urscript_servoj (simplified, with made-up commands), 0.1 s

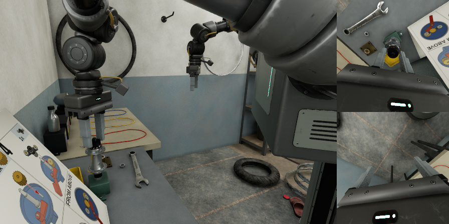R joints -19 125 14 117 -67 26 133, 396 -495 1008, 0 0 -100, 0 100 0, 110. L joints 115 21 -115 98 -71 21 163, 542 175 952, 0 0 -100, 5 100 0, 36. Torso joints 667. Camera 231 547 1146, 28 -92 -26, -96 -29 1
right: servoj([-0.3245, 2.1860, 0.2485, 2.0420, -1.1673, 0.4486, 2.3146])
right: rq_move(0)
left: servoj([2.0049, 0.3611, -2.0111, 1.7099, -1.2370, 0.3604, 2.8364])
left: rq_move(171)
set_torso([0.667])

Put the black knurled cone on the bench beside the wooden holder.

left: servoj([2.0105, 0.3582, -2.0222, 1.7105, -1.2262, 0.3648, 2.7127])
left: rq_move(157)
